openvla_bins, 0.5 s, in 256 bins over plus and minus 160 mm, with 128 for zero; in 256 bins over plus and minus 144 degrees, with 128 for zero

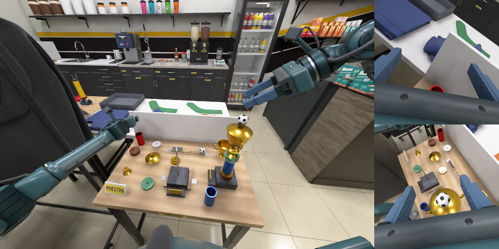R 177 -76 356, -70 35 62, 39 -53 75, 74. L -332 -20 675, -30 -21 93, 91 -35 21, 110. Base. Camera 559, 0 -82 -57

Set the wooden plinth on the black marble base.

128 128 128 128 128 128 171 154 241 138 118 132 136 255 128 128 128
